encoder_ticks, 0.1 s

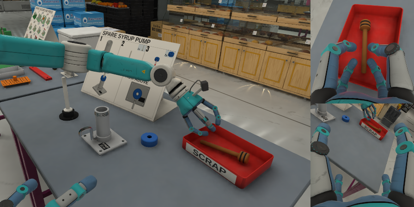R joints 20 50 -20 143 -125 47 -59, 390 -117 184, 53 80 -30, 72 -60 -34, 126, tips 0 -73 123, 72 0 123, 0 72 123, -72 0 123. L joints 63 49 -57 62 -87 35 -76, 712 265 79, 65 -46 -61, -19 -87 45, 31, tips 0 22 123, 23 0 123, 0 -22 123, -22 0 123. Torso joints 407. Base. Camera 472 -319 453, 11 89 -45, 99 -10 4
2275,2623,1821,3671,628,2587,1377,126,0,-73,123,72,0,123,0,72,123,-72,0,123,2763,2604,1402,2759,1057,2444,1181,31,0,22,123,23,0,123,0,-22,123,-22,0,123,407,0,0,2048

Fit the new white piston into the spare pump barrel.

2275,2623,1821,3671,628,2587,1377,126,0,-73,123,72,0,123,0,72,123,-72,0,123,2773,2691,1386,2879,1026,2477,1331,42,0,28,123,28,0,123,0,-27,123,-28,0,123,407,0,0,2048
